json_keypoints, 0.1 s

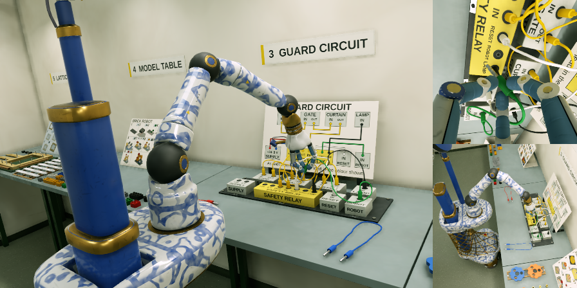R 611 -125 889, 27 -7 -96, 93 -24 28, 14, tips 0 -19 146, 12 4 146, -13 3 146. Base. Camera -554 -710 1322, 74 63 -24, 63 -77 -12
{"arm": {"points": [579.0, -115.9, 1004.5, 595.4, -120.7, 884.5, 627.0, -128.8, 893.9], "thumb": [0.0, -18.6, 146.0], "index": [12.1, 4.1, 145.5], "middle": [-13.2, 3.1, 145.6]}, "base": [0.0, 0.0, 0.000]}

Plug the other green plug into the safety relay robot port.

{"arm": {"points": [580.9, -108.8, 985.2, 617.7, -117.3, 870.9, 635.7, -121.2, 878.7], "index": [5.1, 2.6, 142.6], "middle": [-5.6, 2.8, 142.6]}, "base": [0.0, 0.1, 0.000]}
